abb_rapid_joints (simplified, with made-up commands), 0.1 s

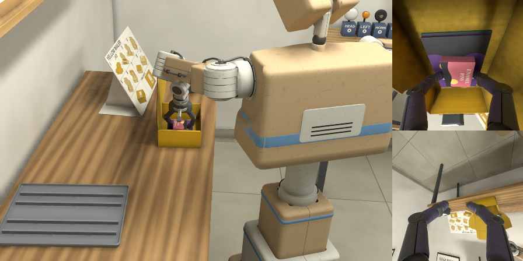R joints 79 64 -84 139 -55 -28 25, 378 -210 205, 50 40 -77, -63 78 0, 36, tips 0 -26 146, 0 26 147. L joints 80 21 -112 56 -43 -3 23, 571 246 39, 36 -10 -93, 27 96 0, 54, tips 0 36 146, 0 -34 146. Torso joints 558. Base. Camera -1209 725 1048, 83 -26 -49, -28 -96 3
T_ROB_R: MoveAbsJ [78.8,63.9,-83.7,139.0,-55.0,-27.8,24.8], v10, fine, tool0;
T_ROB_R: g_MoveTo 35.6;
T_ROB_R: Set_thumb [0.0,-26.1,146.3];
T_ROB_R: Set_index [0.0,26.1,146.8];
T_ROB_L: MoveAbsJ [80.3,21.3,-111.9,56.3,-42.7,-2.9,22.9], v10, fine, tool0;
T_ROB_L: g_MoveTo 53.7;
T_ROB_L: Set_thumb [0.0,36.2,146.1];
T_ROB_L: Set_index [0.0,-34.1,146.2];
Set_torso [557.6];
Set_base [0.0,0.0,0.0];

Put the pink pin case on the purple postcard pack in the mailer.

T_ROB_R: g_MoveTo 36.0;
T_ROB_R: Set_thumb [0.0,-26.3,146.3];
T_ROB_R: Set_index [0.0,26.4,146.9];
T_ROB_L: MoveAbsJ [80.3,21.3,-112.0,56.2,-42.7,-3.0,22.9], v10, fine, tool0;
T_ROB_L: g_MoveTo 68.4;
T_ROB_L: Set_thumb [0.0,43.2,146.1];
T_ROB_L: Set_index [0.0,-43.1,146.2];
Set_base [-0.1,0.2,0.0];
